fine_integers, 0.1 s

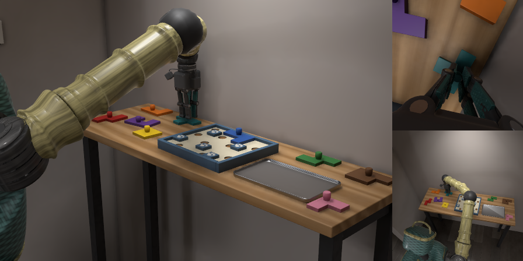R 902 23 33, 1 -1 -100, 100 -5 1, 15. Base. Camera -530 -1276 597, 71 63 -31, 66 -75 -1
90198,2333,3303,22668,21637,6,1532,0,0,0

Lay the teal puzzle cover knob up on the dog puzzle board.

90226,2313,3577,22620,21592,33,1066,-7,2,-2
